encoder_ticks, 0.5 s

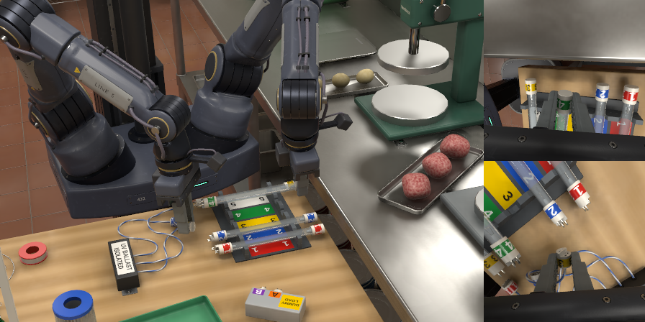R joints -12 33 16 103 -33 54 -4, 444 -57 48, 7 5 -100, 78 -63 3, 18. L joints -4 33 10 91 -28 77 -75, 451 183 69, -21 11 -97, 96 -19 -22, 17. Torso joints 451. Camera 1649 -397 949, -80 30 -52, 38 92 -4
1908,2426,2231,3216,1674,2663,2003,18,1998,2424,2159,3081,1730,2930,1196,17,451

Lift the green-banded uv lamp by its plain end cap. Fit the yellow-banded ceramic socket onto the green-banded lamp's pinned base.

2106,2438,2333,3188,1861,2631,1778,0,1976,2305,2169,3233,1513,2532,1190,0,451
